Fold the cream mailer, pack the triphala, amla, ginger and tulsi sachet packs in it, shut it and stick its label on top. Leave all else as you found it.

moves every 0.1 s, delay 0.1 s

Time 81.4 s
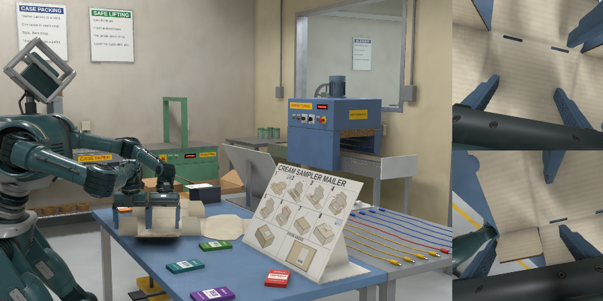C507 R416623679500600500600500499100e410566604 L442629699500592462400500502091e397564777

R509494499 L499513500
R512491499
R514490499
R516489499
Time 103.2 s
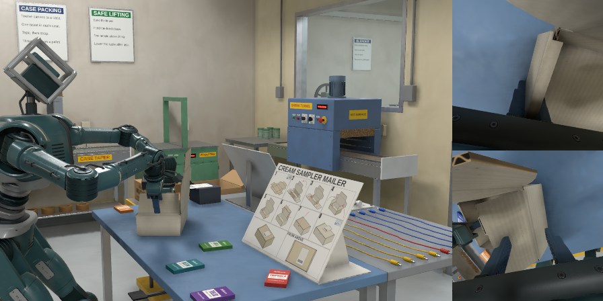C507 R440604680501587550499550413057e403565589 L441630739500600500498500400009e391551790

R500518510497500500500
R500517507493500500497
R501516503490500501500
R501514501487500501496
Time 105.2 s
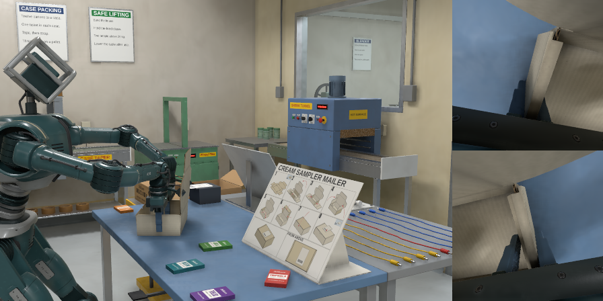C507 R440626682500600503498503400023e412565611 L441630739500600500498500400009e391551789

R500506492496499500490
R500506492496499501490
R500506493497500501492
R500505495
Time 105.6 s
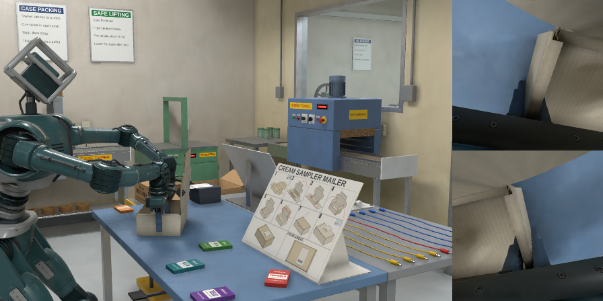C507 R440626680500600502499502400010e412565610 L441630739500600500498500400009e391551789

hold
R500505496498500500497
hold
hold
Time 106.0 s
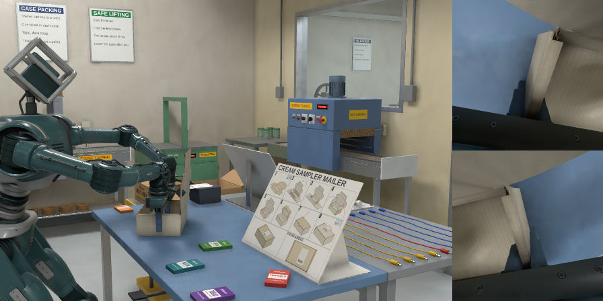C507 R440626680500600501498501400009e412564610 L441630739500600500498500400009e391551789

R500505497
R500506497
R500509497
R500512497
R500515497
R500516497
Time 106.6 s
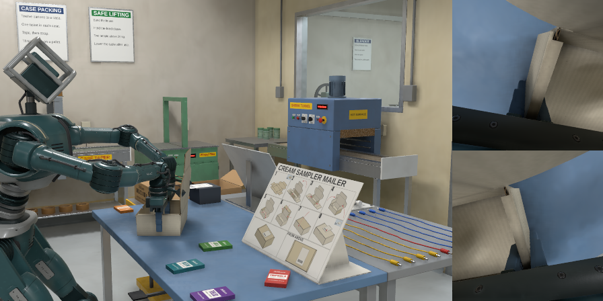C507 R440627680500600501498501400010e412565611 L441630739500600500498500400009e391551789

hold
hold
L501501500
hold
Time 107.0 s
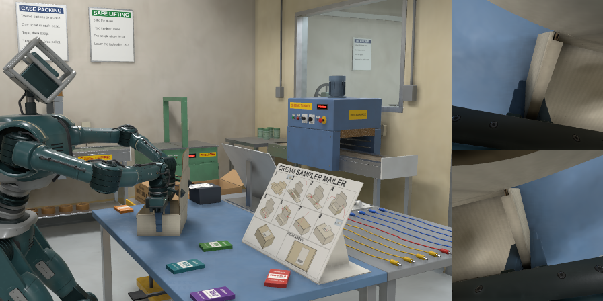C507 R440627680501600501498501400009e412565611 L441630739500600500498500400009e391551789

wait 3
R500515497
hold
hold
R500509498500500500515 L501502500500500500515
R500503499500500500525 L501502500500500500525
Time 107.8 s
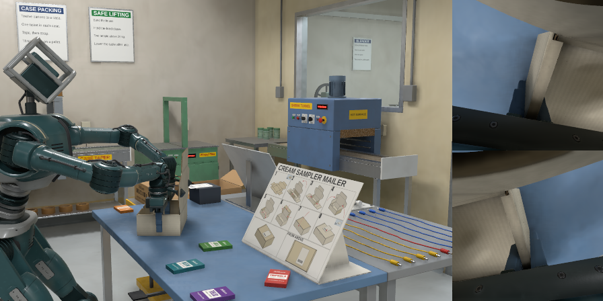C507 R440628680500600500498500400015e412565610 L441629739500600500499500400012e391551790

R501495502 L500501499
R500490502500500500512 L500496499500501500515
R500479500 L500479499
R500465499 L501460499
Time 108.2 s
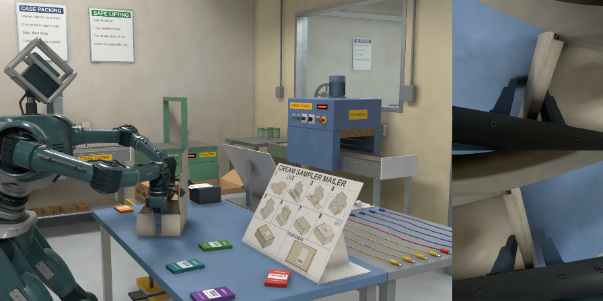C507 R440623680500600500498500400036e412563610 L441626739500600500498500400036e391549790

R500457499 L500451500500499500500
R497456498500499500513 L498451501500499500513e495474505
R484460493e499479489 L486456508e487477513
R470466487500500501515 L471462515500500500515e477482524
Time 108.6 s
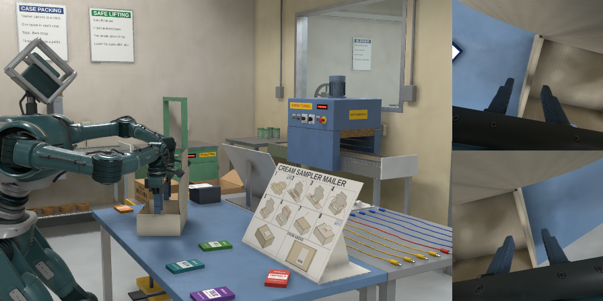C507 R437605678501600501499501400049e413555607 L439605740500600500498500400049e387539794

R461476483 L462474520
R460486483 L461485520
R475494489499500500500 L476494512
R492499496 L492499504
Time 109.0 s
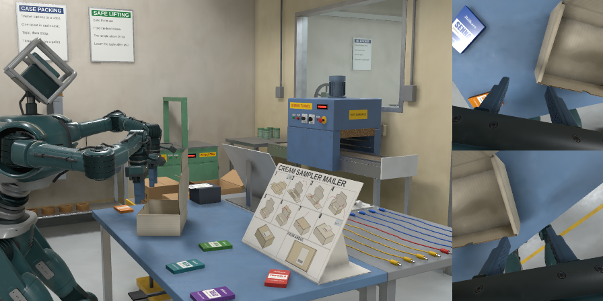C507 R423597671501600500499500400060e410552598 L424596747501600500499500400060e375536805

hold
R500501500
hold
hold
hold
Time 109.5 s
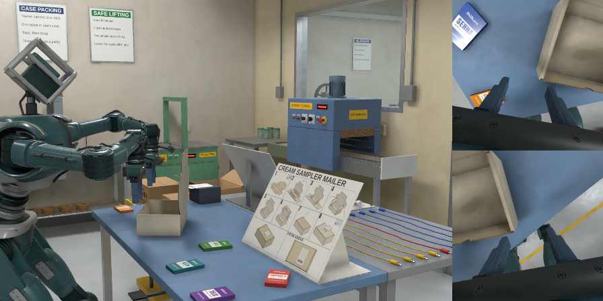C507 R423597671500600500499500400060e410552598 L424596747500600500499500400060e375536805

R499501501 L499500501
hold
L500500500
hold
hold
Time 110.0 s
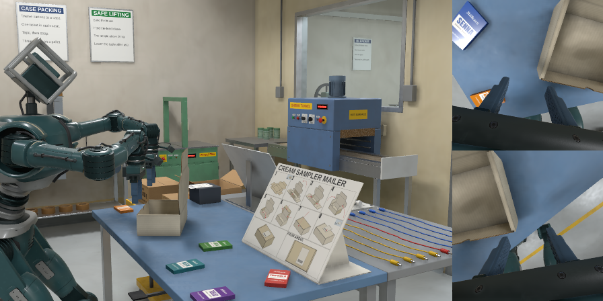C507 R422597672500600500499500400060e410552598 L424596748500600500499500400060e375536805

hold
B500497502
B501493504
B502490506
B502487507
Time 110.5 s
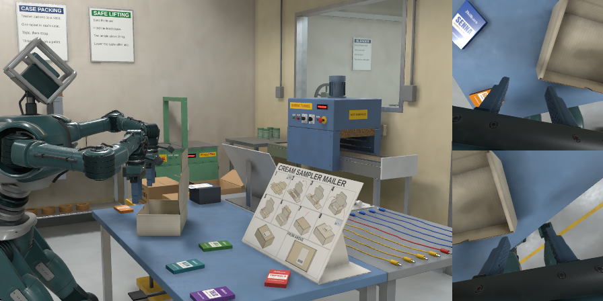C507 R423597670500600500500500400060e412552597 L424596746500600500500500400060e375536803

B502484509
B503480511
B503478513
B504475514
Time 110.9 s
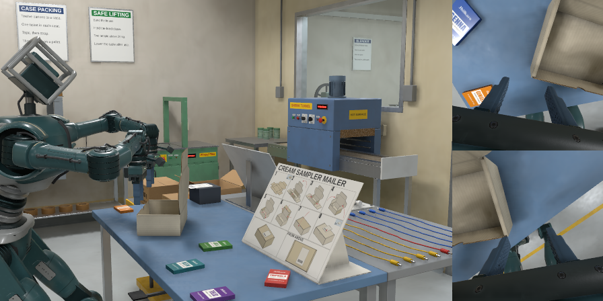C507 R425597665500600500503500400060e417552592 L423596741500600500503500400060e373536796

B504473516
B504471517
B505469518
B505466519
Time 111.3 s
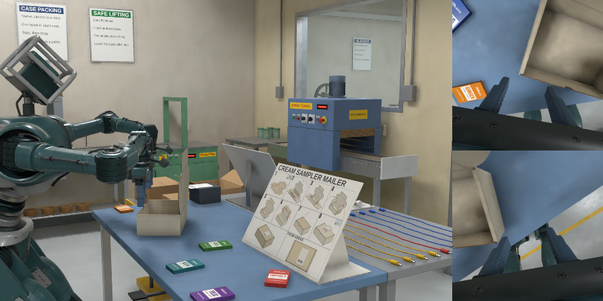C507 R429597658500600500508500400060e424552584 L423596734501600500508500400060e370536786

B506465520
B506464521
B506463521
B506462522
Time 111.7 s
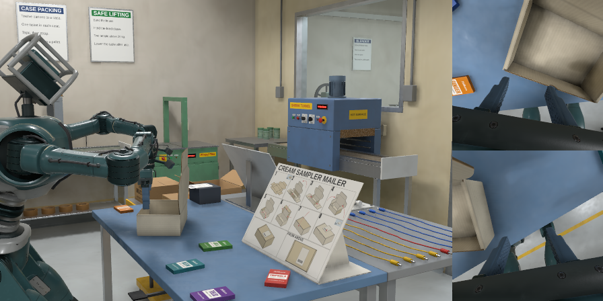C507 R435597649500600500515500401060e435552575 L424596725500600500514500401060e368536773

B506462522
B506462522
B506462522
B506462522
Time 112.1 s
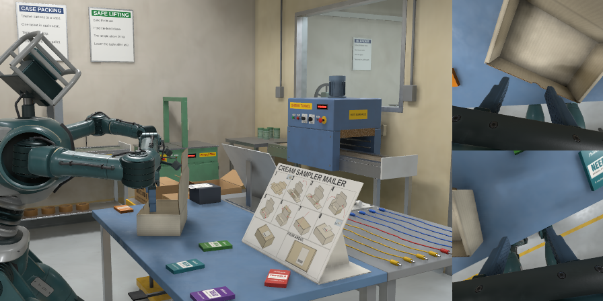C507 R442597641500600500521500402060e447552567 L426596715501600500521500402060e366536760

B505463521
B505465520
B505466520
B506467519
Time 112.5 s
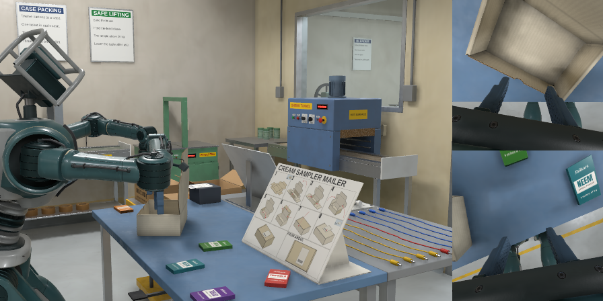C507 R448597633500600500527500404060e458552559 L428596706501600500527500404060e365536747

B505469518
B504471517
B504473515
B504476514
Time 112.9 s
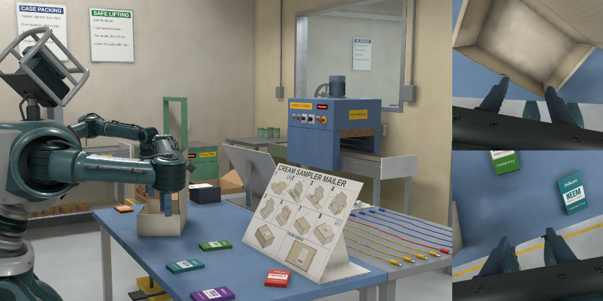C507 R454597626500600500532500405060e468552554 L430596699501600500532500405060e365536736

B503479512
B503482511
B502485509
B502488507
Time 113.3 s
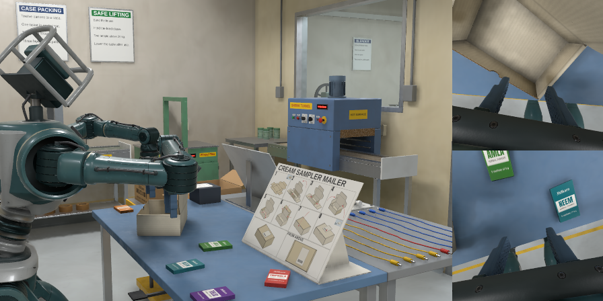C507 R458597623500600500536500407060e474552551 L431596694500600500536500407060e365536729

B501491505
B501494503
hold
hold
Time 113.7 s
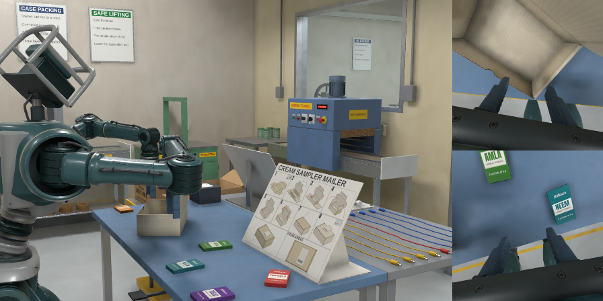C507 R460597622500600500537500407060e476552549 L432596692500600500537500407060e365536727

hold
hold
hold
R523502485500491500503 L499502478500500500505
R546503470500483500506 L497505456500500500510
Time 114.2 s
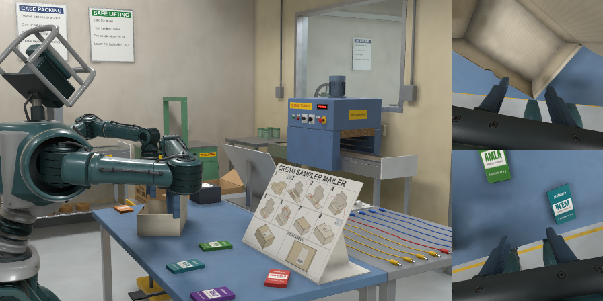C507 R460597621500600500539500408060e476552546 L432597692501600500537500407060e367536727

R556504463500481501500 L497505444
R555503464500480501504 L496506442500500500505e535495484
R553503465500479500500 L496507442
R553504465500480500503 L499506442500500500504
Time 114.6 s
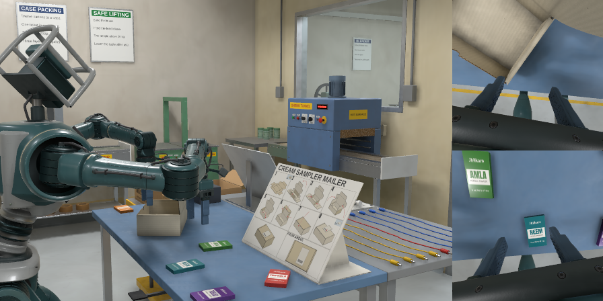C507 R485599606500600500564501423070e474552531 L431599667501600501537500407075e383535720

R554504465499480500500e495495484 L511505445500500498500
R554503465500479500503 L525505452501500496500
R554503465500479499500 L541503465502501494500
R554504465500480499503 L553501478502501493500
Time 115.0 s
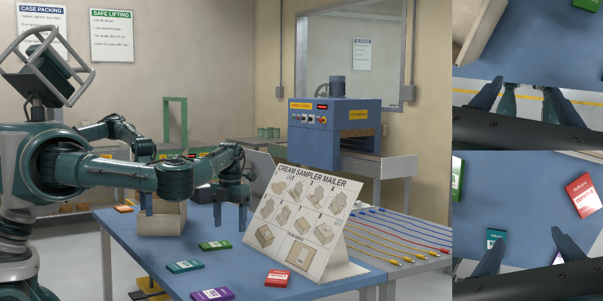C507 R509600591499600500584501446076e472551526 L439601644504600503536501407079e402535705

R554506466500480500500 L559500487502501492500e523499471
R550509469500481500500 L561500491502501491500
R535520479499487499500 L561500493503501490500
R518529490499493499500 L561500494503501490500
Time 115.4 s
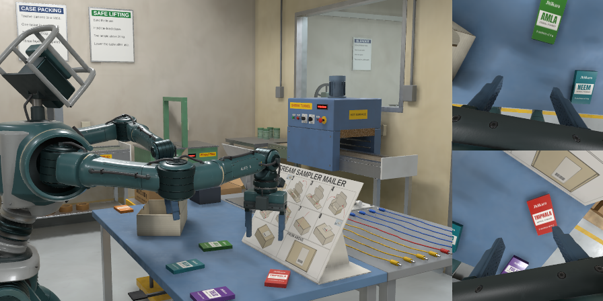C507 R532604577499600501596501472079e474552532 L465602639516599506535500407079e412536692

R507521497 L560499498503501491500
R502507500 L555500505502501492500e512505475
R500501501500500499500 L536502518502501494500
L518506527
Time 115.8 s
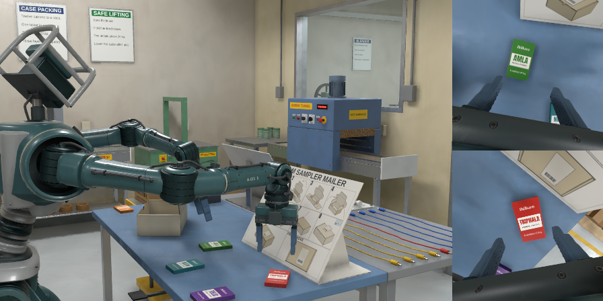C507 R535611576500600500597500476079e474554533 L489602639527596510534500406079e417538682

L507518523500500498500
L502527512
L501520504
hold
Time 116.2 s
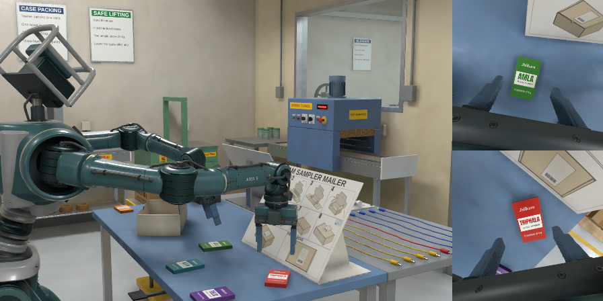C507 R535611576500600500597500476079e474554533 L491610647529595510534500406079e417544685

L500500501
hold
hold
hold
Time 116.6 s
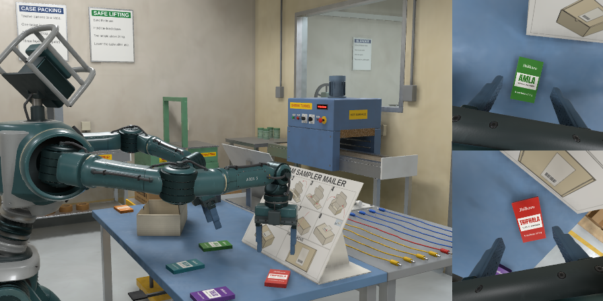C507 R535611576500600500597500476079e474554533 L491611647529595510534500406079e416544685

L500499500
hold
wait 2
R502512500 L500513500
R503525500 L501525499500501500500
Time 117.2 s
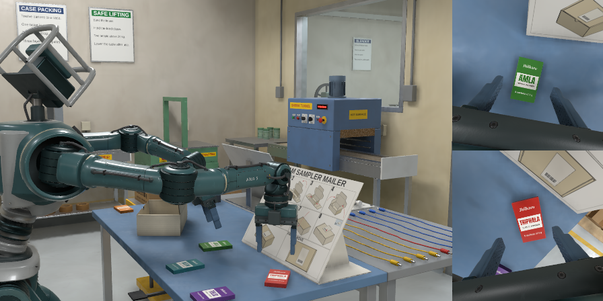C507 R535612576500600500597500476079e474555533 L491611647529595510534500406079e417545685

R503531500 L501530498e502515495
R502529500e500509506 L501528499e502512494
R502525499 L500525499
R501521500 L500521500
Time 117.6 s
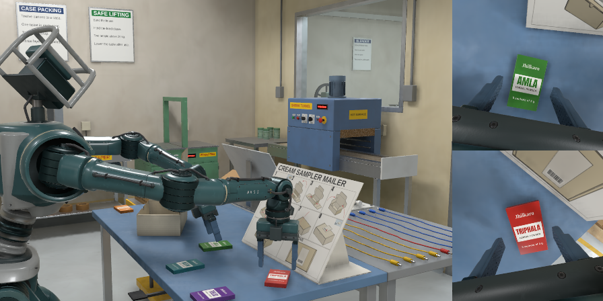C507 R536624576500600500597500476079e474560536 L492624647529595510533500406079e417551683

R500513501 L499513500
R500504500 L500504501
L500500501
R500499500500500500475 L500500500500500500475
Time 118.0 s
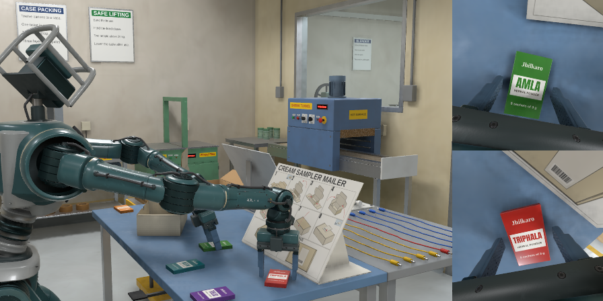C507 R536629576500600500597500476079e474561537 L491628647529595510533500406079e417553683

hold
R500500500
hold
hold
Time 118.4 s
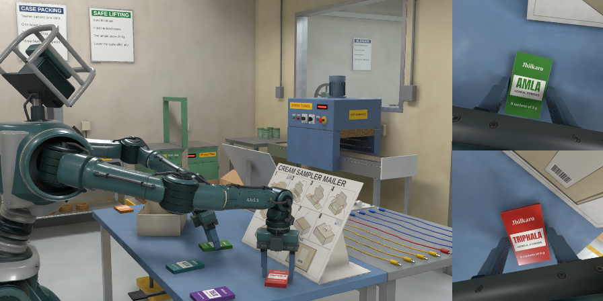C507 R536629576500600500597500476058e474561537 L491628647529595510533500406057e417553683

hold
R500500500500500500497
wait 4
R500484500 L494480498
R500467500 L488460496
R499456500e501491495 L484449495e495467514
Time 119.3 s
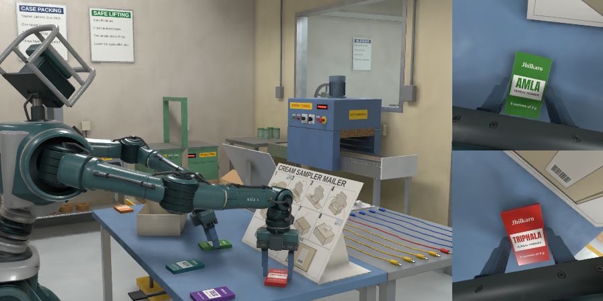C507 R536624576500600500597500476057e474558535 L490622646529595510533500406057e416548686

R499456500e501481494 L483450494e494467511
R500459499e502476495 L486460487e498475502
R500463499e501482498 L484474481500501501500
R500478500 L470487485500505501500
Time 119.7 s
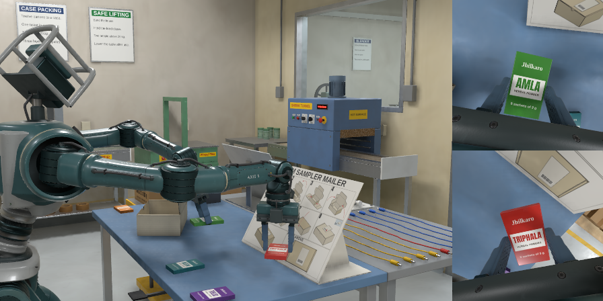C507 R536605576500600500597500476057e474551534 L483603641529595510533500406057e415537688

L453496495500509501500
R500499501500500500500 L443500504500511500500
R500500501 L438500509500512500500e474491536
L436501511500513501500e471493536
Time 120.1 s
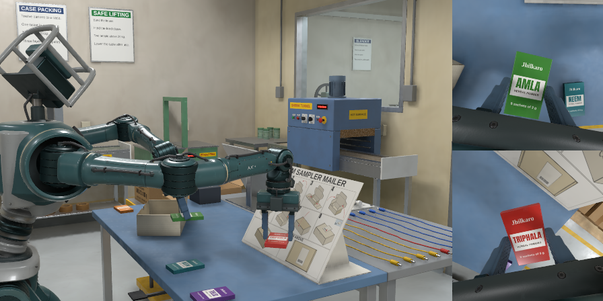C507 R536602576500600500597500476057e474550534 L462601639531595506520500402057e406533700

L438501514500513501500e469496534
L445501525500511501500e461497537
L456501537500509501500e451498540
L476502550499506501500
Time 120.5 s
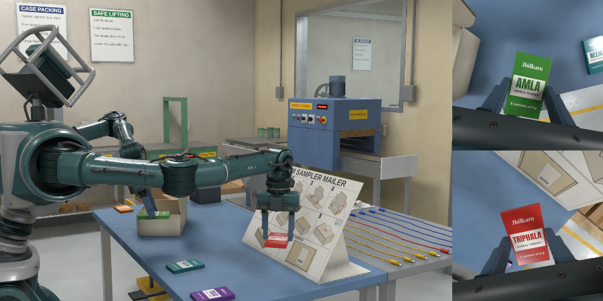C507 R536602576500600500597500476057e474550534 L437601647532595501502500400057e388532716

L495502559499503501500
L505502563500501501500
L509501563
L510501563e461505511
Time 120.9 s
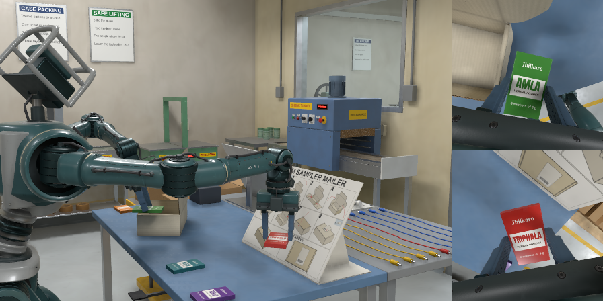C507 R536602576500600500597500476057e474550534 L434602673531595499497500400057e364536728

L511502563e468503507
L511501563
L511501562
L510501561
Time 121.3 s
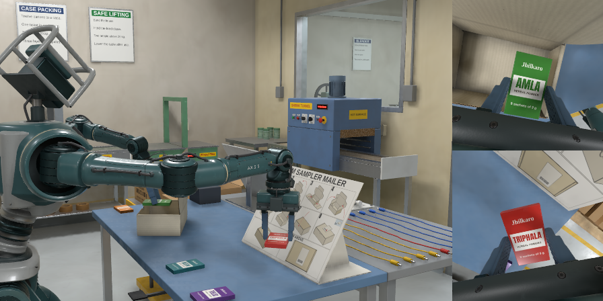C507 R536602576500600500597500476057e474550534 L438602701530595499498499400057e352538730

L509502556501500499500
L506501534
L502500511
hold
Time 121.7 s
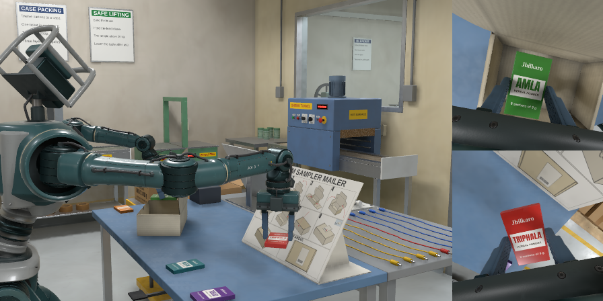C507 R536602576500600500597500476057e474550534 L440603721531595499498500400057e350540730

hold
hold
hold
L500515499
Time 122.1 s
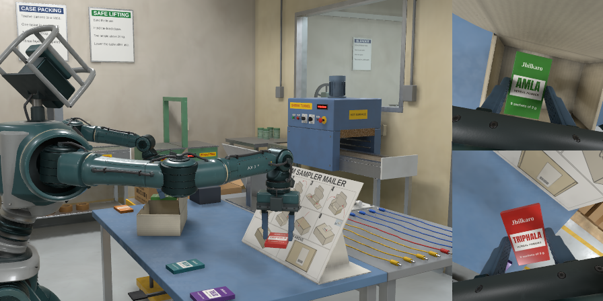C507 R536602576500600500597500476057e474550534 L440603720531595499498500400057e350540730

L500532500e506506500
L500543500e507508500
L500545500
L499538500
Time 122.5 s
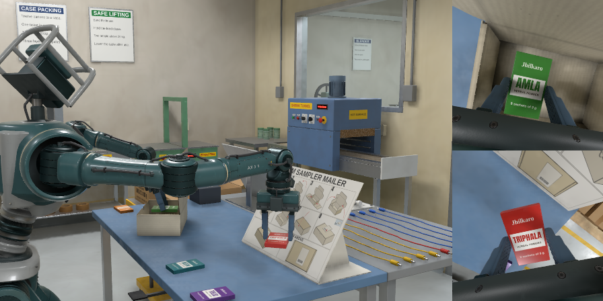C507 R536602576500600500597500476057e474550534 L440620720531595499498500400057e353544730

L500527500500500500517
L500513500
hold
L500500500
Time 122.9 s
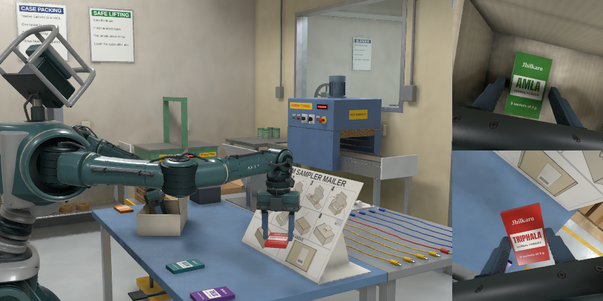C507 R536602576500600500597500476057e474550534 L440627720531595500498500400074e355547730

hold
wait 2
L495484500
L489468500
L486459501
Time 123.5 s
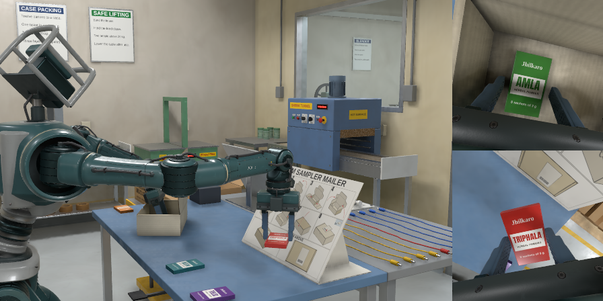C507 R536602576500600500597500476057e474550534 L439623720531595500498500400074e350545730

L486458501
L487460501e480489500
L489465501e485489499
L494479500
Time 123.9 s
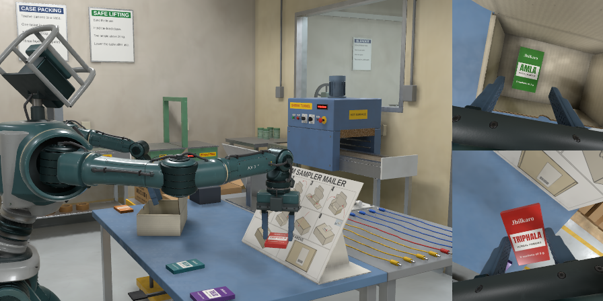C507 R536602576500600500597500476057e474550534 L433605721531595500498500400074e341540730

hold
hold
L500500501
hold
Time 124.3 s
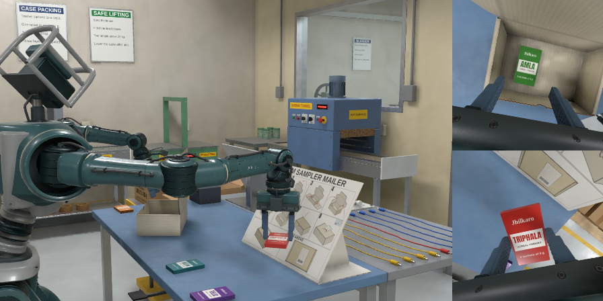C507 R536602576500600500597500476057e474550534 L432601720531595499498500400074e341540730

L500500500 B500503500
B499507500
B498511500
B497515500
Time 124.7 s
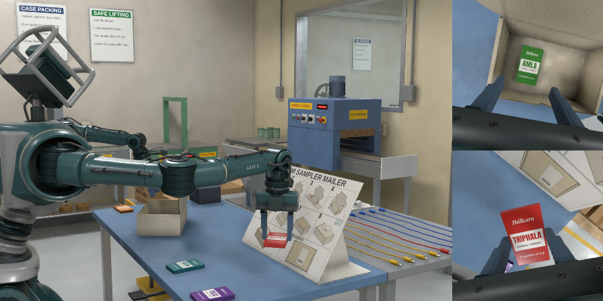C507 R535602578500600500597500476057e473550536 L430601723531595500498500400074e339540732

B497520500
B497524500
B496527500
B495530500
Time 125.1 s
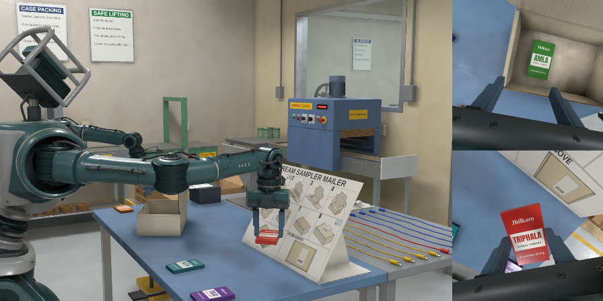C507 R529602586500600500597500476057e467550544 L424601731531595499498500400074e333540740

B495532499
B495534499
B495536500
B495537500
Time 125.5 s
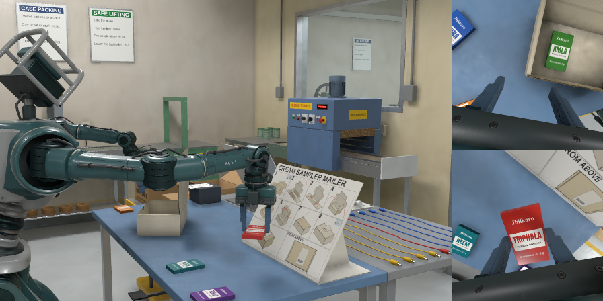C507 R520602598500600500597500476057e458550556 L415601743531595499497500400074e325540753

B495537500
B494536500
B494535500
B495534500
